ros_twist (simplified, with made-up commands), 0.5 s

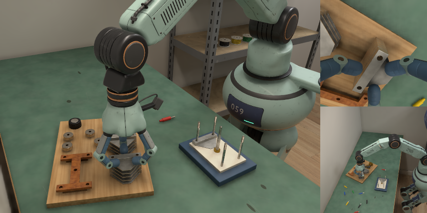R 601 49 56, 3 4 -100, 52 85 5, 33, tips 0 -25 133, 21 13 132, -20 12 132. Base. Camera 890 457 497, -59 -62 -52, -74 67 3

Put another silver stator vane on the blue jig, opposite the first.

twist: {linear: {x: 0.000, y: 0.000, z: -0.002}, angular: {x: 0.00, y: 0.00, z: 0.00}}
gripper: {position: 0.019}
thumb: {thumb_x: 0.000, thumb_y: 0.006, thumb_z: 0.000}
index: {index_x: -0.017, index_y: -0.011, index_z: 0.002}
middle: {middle_x: 0.015, middle_y: -0.011, middle_z: 0.002}
cmd_vel: {linear: {x: 0.000, y: 0.000}, angular: {z: 0.000}}
